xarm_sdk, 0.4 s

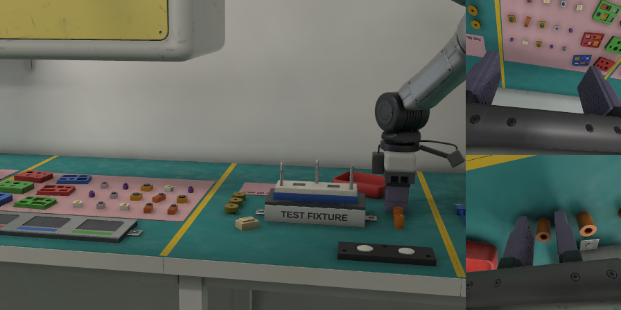R 515 -390 18, 0 1 -100, -100 0 0, 28. L 448 107 295, 0 0 -100, 0 100 0, 94. Base. Camera -658 -294 369, 96 18 -22, 18 -98 0
right.set_servo_cartesian([514.7, -389.9, 18.2, 179.9, 0.3, -90.0])
right.set_gripper_position(250)
left.set_servo_cartesian([447.9, 106.6, 295.1, -180.0, 0.0, -180.0])
left.set_gripper_position(850)
base.move(0.0, 0.0, 0.0)

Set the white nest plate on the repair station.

right.set_servo_cartesian([514.4, -388.9, 34.1, 179.8, 0.3, -90.1])
left.set_servo_cartesian([447.7, 106.4, 295.0, -180.0, 0.0, -180.0])
